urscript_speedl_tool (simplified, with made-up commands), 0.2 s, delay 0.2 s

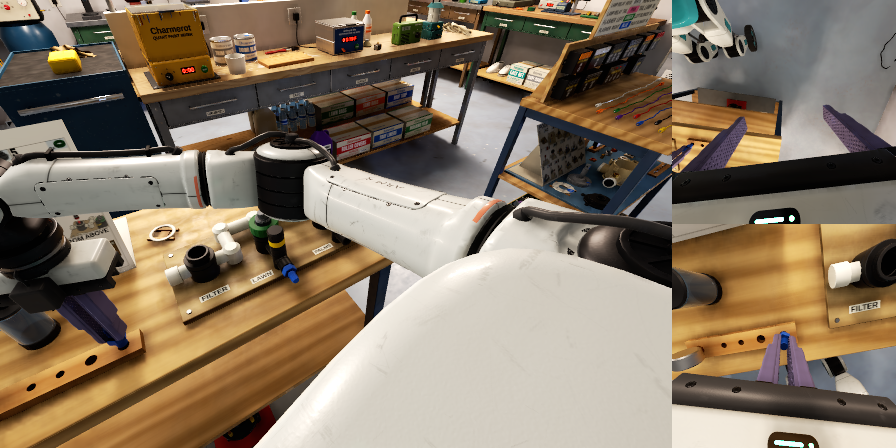R -343 428 233, 0 100 0, 97 0 23, 11. L -494 151 -244, 0 100 0, -64 0 -77, 128. Base. Head -50 42. Camera 489, 0 67 74, 100 0 0

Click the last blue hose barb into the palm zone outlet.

right: speedl(in_tool([0.122, 0.097, -0.105, 0.00, 0.00, 0.00]), a=5)
right: rq_move(254)
left: speedl(in_tool([0.000, 0.000, 0.000, 0.00, 0.00, 0.00]), a=5)
left: rq_move(0)
set_base([0.000, 0.000, 0.00])
set_head([0.00, 0.00])
